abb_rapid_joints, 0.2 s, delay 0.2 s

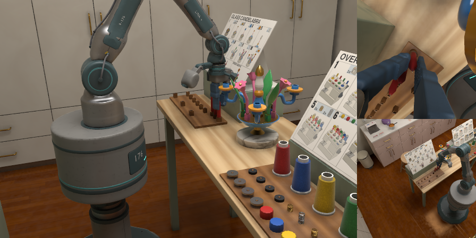R joints -35 24 121 0 36 -110, 400 257 839, 0 -1 -100, -57 -82 1, 15. Torso joints 90. Base. Camera 735 -1112 1330, -32 88 -36, 94 33 -5
MoveAbsJ [-34.9,23.9,120.7,-0.4,35.6,-109.7], vmax, fine, tool0;
g_MoveTo 14.6;
Set_torso [90.3];
Set_base [0.0,0.0,0.0];

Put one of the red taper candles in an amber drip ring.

MoveAbsJ [-34.9,22.1,120.0,-0.4,38.2,-109.8], vmax, fine, tool0;
g_MoveTo 8.3;
Set_base [0.1,0.1,0.0];
